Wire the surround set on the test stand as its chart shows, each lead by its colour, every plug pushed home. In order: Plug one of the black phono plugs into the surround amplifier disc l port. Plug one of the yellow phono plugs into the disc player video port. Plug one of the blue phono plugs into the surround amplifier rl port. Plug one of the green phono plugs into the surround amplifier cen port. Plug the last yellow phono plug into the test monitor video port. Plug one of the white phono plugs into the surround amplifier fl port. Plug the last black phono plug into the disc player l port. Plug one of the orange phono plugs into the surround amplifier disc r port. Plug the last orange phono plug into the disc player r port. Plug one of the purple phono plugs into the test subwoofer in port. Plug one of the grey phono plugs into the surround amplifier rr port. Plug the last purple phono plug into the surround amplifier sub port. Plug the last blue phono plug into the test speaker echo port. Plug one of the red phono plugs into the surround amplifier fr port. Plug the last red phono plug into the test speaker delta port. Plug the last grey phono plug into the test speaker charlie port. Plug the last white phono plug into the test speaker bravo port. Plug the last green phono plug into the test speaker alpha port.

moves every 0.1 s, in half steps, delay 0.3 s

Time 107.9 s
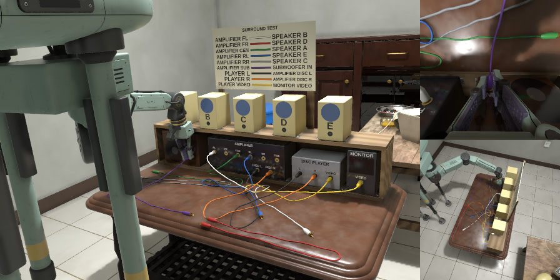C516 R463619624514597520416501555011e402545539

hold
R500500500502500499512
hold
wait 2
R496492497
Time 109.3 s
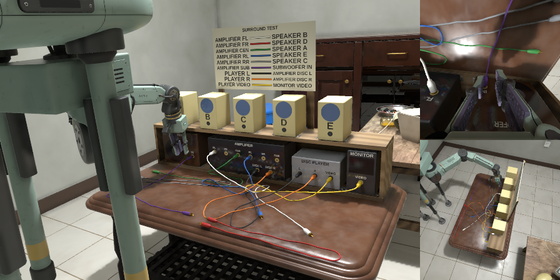C516 R456610618510597523408500540023e394538534

R444504479498432501500e485484488
R444504483497434499500e487486488
R444504486497434499500e491486491
R442504487498432501500e494486492
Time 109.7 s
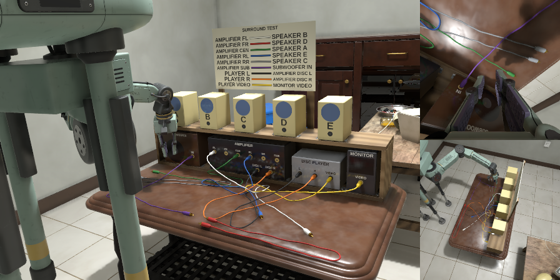C516 R444609612498597524400500491023e388532530

R442504487498432501500
R442506487498434501500
R442508487500434500500
R442512487500438500500e490500494
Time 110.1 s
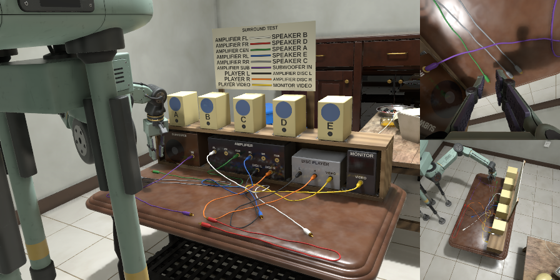C516 R431610609488597519418501443023e385529528

R436518488499442498500e487504493
R441524489500454500500e487506491
R462532490500478500500
R479524495500494500500
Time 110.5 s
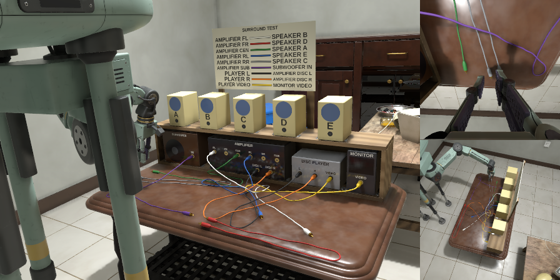C516 R418612606480598510454500411023e383529526

R492512497
R500502500
hold
hold
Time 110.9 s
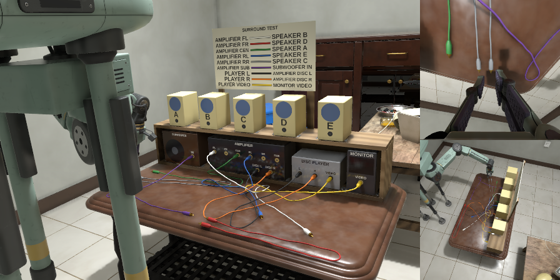C516 R409617604479598506474500403023e380531525

hold
R507518496
R515536495
R517546494
R512546496
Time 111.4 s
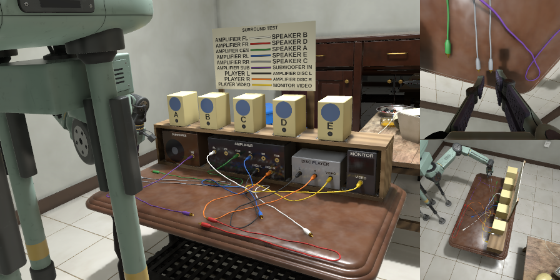C516 R409618604479598506475500403023e380531525

R505544497
R502532499
R500518500
R500510500
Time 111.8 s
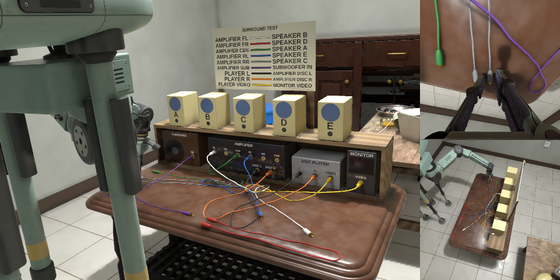C516 R412627603479598506475500403023e381536527

hold
R500504500
hold
hold
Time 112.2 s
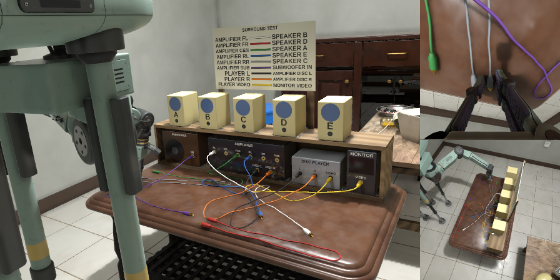C516 R412632603479598506475500403023e381539527

R500504500500500500477
hold
hold
hold
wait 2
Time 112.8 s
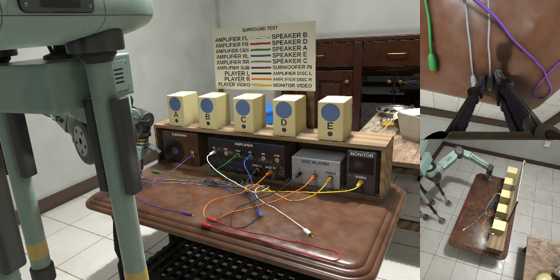C516 R412632603479598505475500403019e381540527

hold
hold
R500492500
R500474500
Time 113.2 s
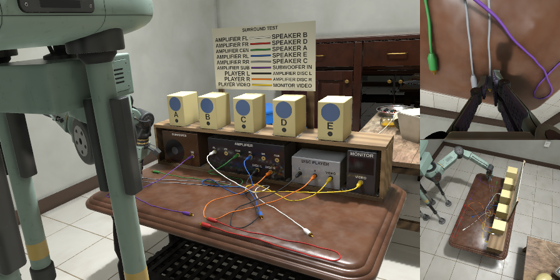C516 R412632603479598506475500403011e381540527

R502446499
R505418497500502500500e497452490
R522406491498512501500e501442488
R549402482498526501500e503444487
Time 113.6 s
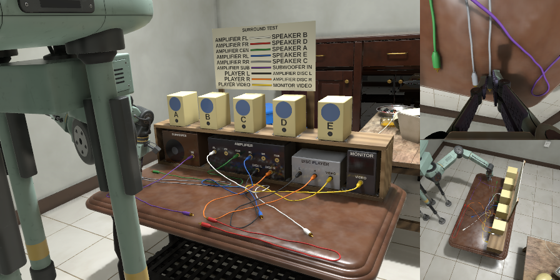C516 R412628603479598506475500403010e381538527

R574424469498538501500e505450488
R591452463498546501500e512464496
R599476461500552500500e515478504
R604486458500554500500e521486510
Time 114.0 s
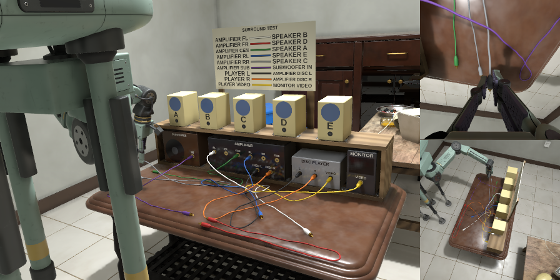C516 R420608600480598509461501408010e380527524

R604494458500554500500e525492514
R607496459500554500500e529494517
R603500459500554500500e530502520
R607502459500554500500e534504523
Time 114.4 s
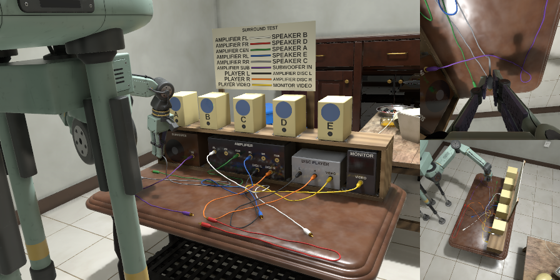C516 R442602591484597516429500430010e383521524

R605502460500554500500e539506525
R605502460500554500500e541506524
R604502461499554498500e544510525
R605504463501556497500e548512525
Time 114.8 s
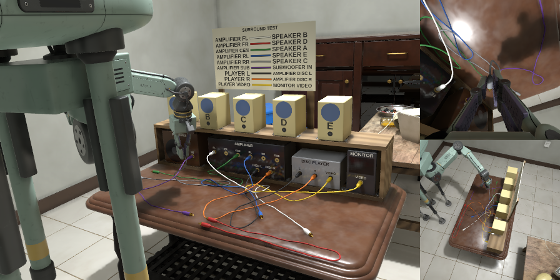C516 R465602582491597522406500465010e391520529

R606504466502556499500e556512526
R605506469502554499500e560516526
R607508473499554498500e564522526
R612510477499554498500e571526525
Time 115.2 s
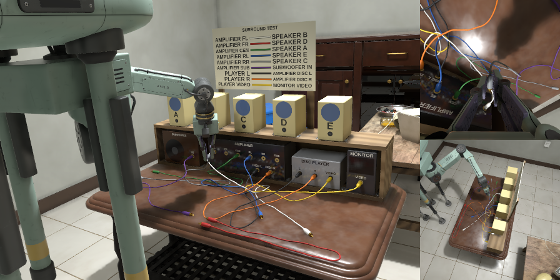C516 R488603573501597524400500506010e401522534

R610518492502544499500e579530523
R607526513502530499500e589536520
R588530527501518497500e577538515
R555522533e551528508
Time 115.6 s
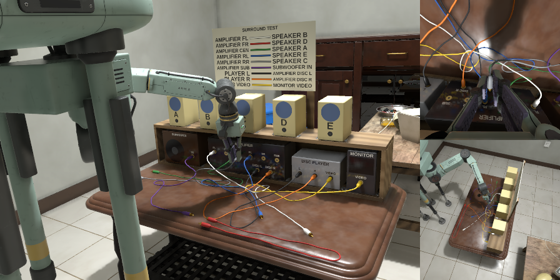C516 R512605568511597521411500545010e416527540

R528510529502502499500e526514503
R508504516e509502500
hold
hold
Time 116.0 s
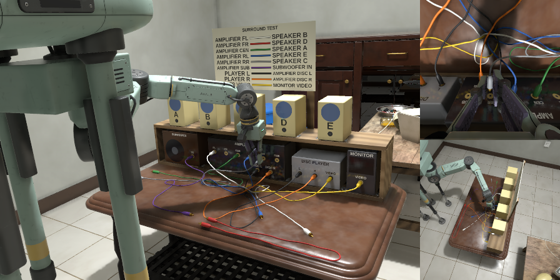C516 R529610573513597520417500555010e432534543

hold
hold
R499500503
R501500506
R503500510
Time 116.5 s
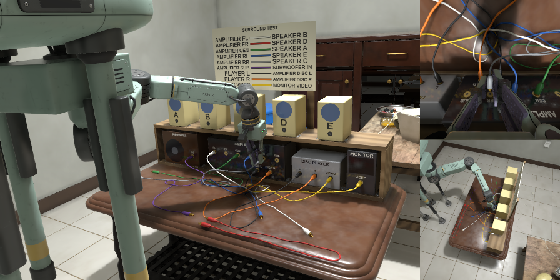C516 R529611574513597521417500555010e434534543

R505500511
R505498511
R506498508
R505496511
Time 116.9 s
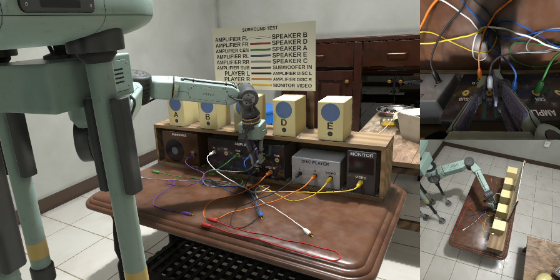C516 R529611576513597521417500555010e434535543

R506496512
R507498514
R507498514
R508498516
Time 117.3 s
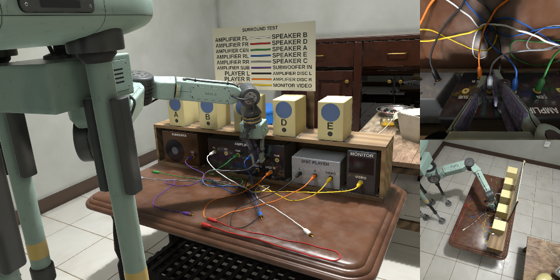C516 R530610577513597520417500555010e436535543

R507498514
R506498512
R507498514
R500500500500500500500
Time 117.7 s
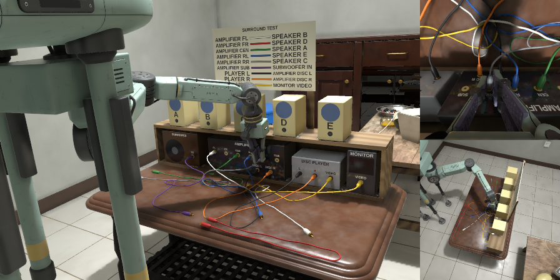C516 R531610578512597519417500555010e437536543

R498500501504500498500
hold
hold
hold
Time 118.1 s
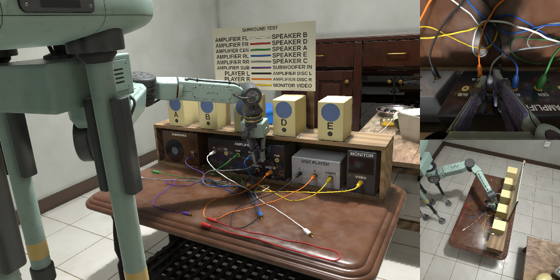C516 R531610578512597519417500555010e438536543

hold
R498498501502498499512
R498498501501498497500
hold
hold
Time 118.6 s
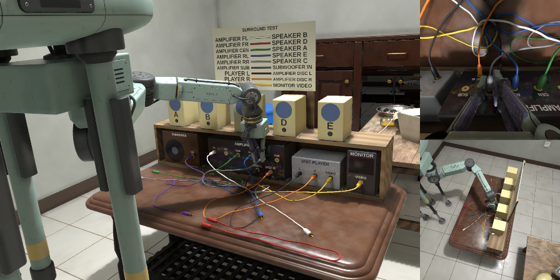C516 R531610578513597520417500556010e437536543

hold
R495494491
R488484481499502503500
R471480461499508503500
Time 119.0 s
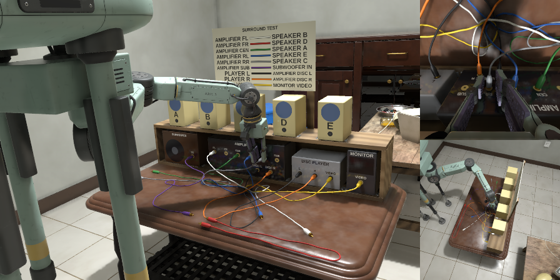C516 R531610579514597520416500555023e436536543

R456482439498514501500e441474494
R442488430500528500500e426474490
R435492430498546501500e415484487
R431496434498556501500
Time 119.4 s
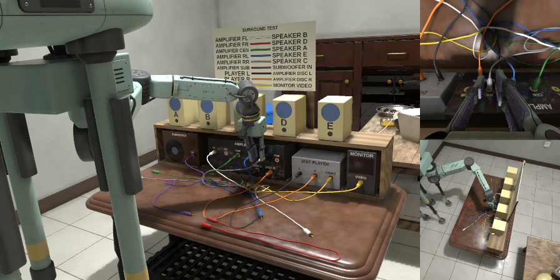C516 R529608576513597520417500556023e432534543

R429498439498558501500
R428500442498558501500
R427500445498560501500e418506472
R424502447497560504500e421504468
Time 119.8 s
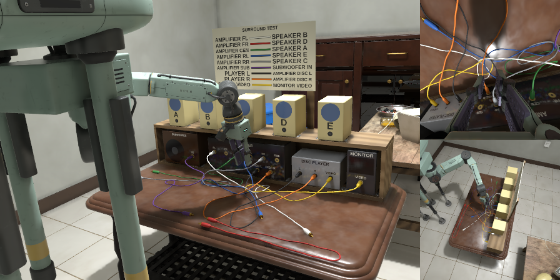C516 R516605561518597516435499576023e414530540

R423504449499560503500e421510464
R423504449498560501500e424516460
R424504451496560502500e430516459
R424508451499562503500e434518457
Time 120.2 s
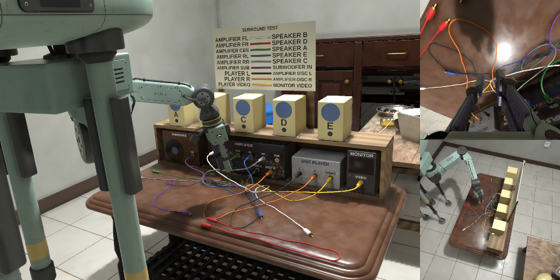C516 R498605547522597506479499598023e395532534

R423512449499562503500e437520456
R429526453498552501500e447524457
R435544455498542501500e452526459
R454548467498526501500e468524472
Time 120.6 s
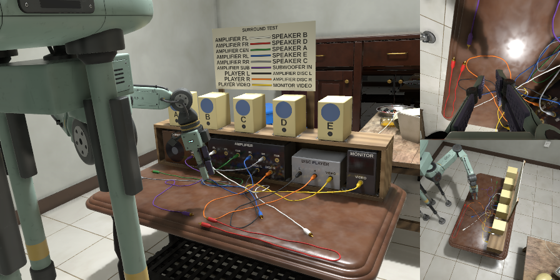C516 R481606536522597495525499597023e379535525

R478542484499510503500
R493528495
R497510499500500500500
hold
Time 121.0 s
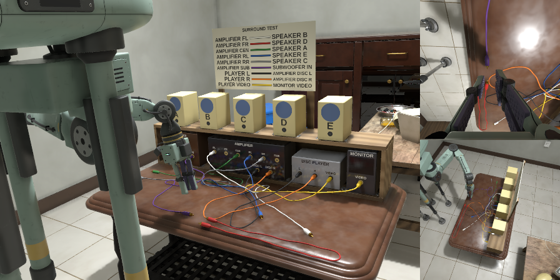C516 R468613527519597489552500585023e368540516

hold
hold
R493518504500498500500
R487536505500494500500
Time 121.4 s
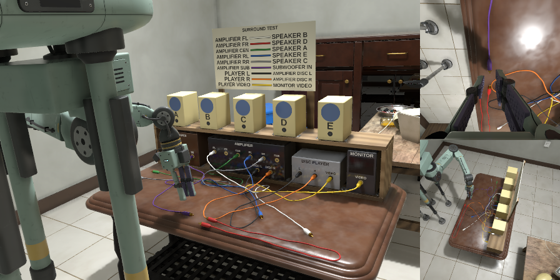C516 R466618526519598488554500584023e368542516

R487546505500494500500
R490548503500496500500
R495542503
R498530501
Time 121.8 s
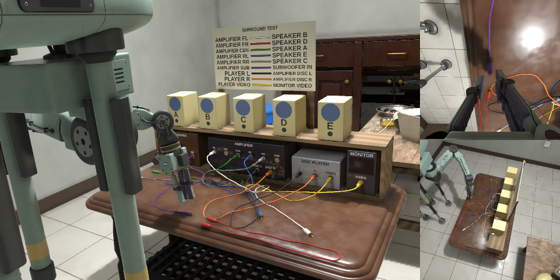C516 R465621527519598489552500585023e367544515

R500520500
R500510500
R500504500
hold
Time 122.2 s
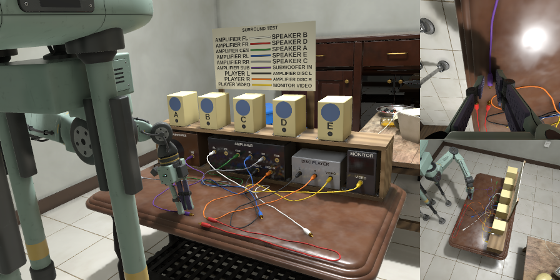C516 R464630527519598489551500586023e366550515

hold
R500502500500500500478
hold
hold
hold
